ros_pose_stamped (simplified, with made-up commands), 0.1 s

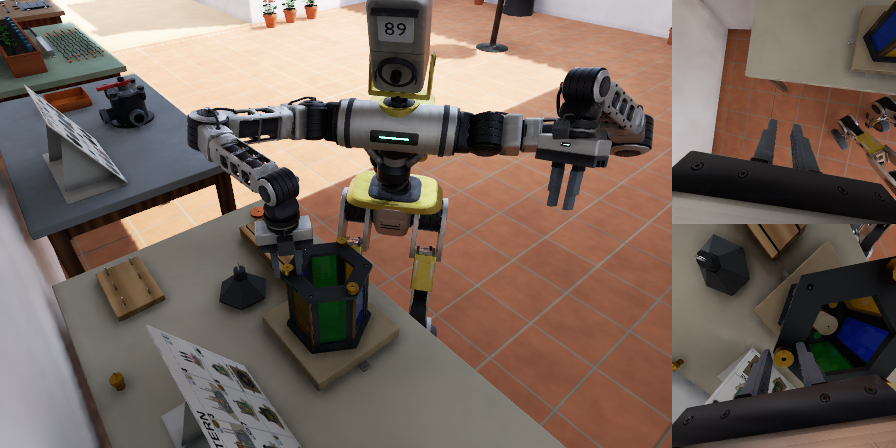R 460 -176 218, 0 0 -100, -39 92 0, 34. L 347 340 388, 39 0 -92, -65 -71 -27, 20. Base. Camera 1101 81 873, -77 -18 -62, -22 98 -1
right_pose: {position: {x: 0.4597, y: -0.1760, z: 0.2182}, orientation: {x: -0.201, y: 0.980, z: 0.000, w: 0.002}}
right_gripper: {position: 0.0343}
left_pose: {position: {x: 0.3472, y: 0.3399, z: 0.3880}, orientation: {x: -0.905, y: 0.376, z: -0.184, w: 0.075}}
left_gripper: {position: 0.0204}
base: {forward: 0.0000, left: 0.0000, turn_left: 0.000}

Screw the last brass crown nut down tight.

right_pose: {position: {x: 0.4597, y: -0.1760, z: 0.2182}, orientation: {x: -0.202, y: 0.979, z: -0.001, w: 0.002}}
right_gripper: {position: 0.0058}
base: {forward: -0.0001, left: 0.0000, turn_left: 0.000}
